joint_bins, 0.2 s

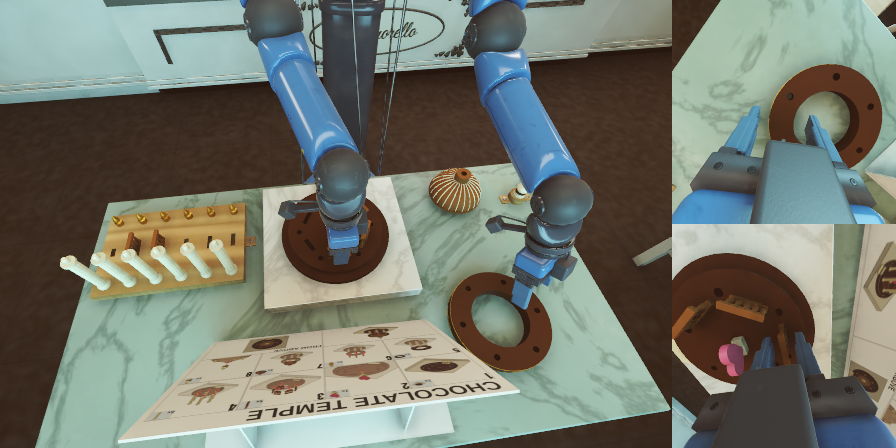R joints -24 27 59 0 -86 -76, 550 -8 68, 0 0 -100, 99 17 0, 32. L joints 13 22 59 -10 -64 30, 605 371 39, 26 22 -94, 64 -77 0, 66. Torso joints 832. Base. Camera 846 -6 635, -53 -2 -85, -4 100 1

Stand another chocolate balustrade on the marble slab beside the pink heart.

128 127 133 128 123 128 86 128 128 128 128 128 128 179 128 128 128 128
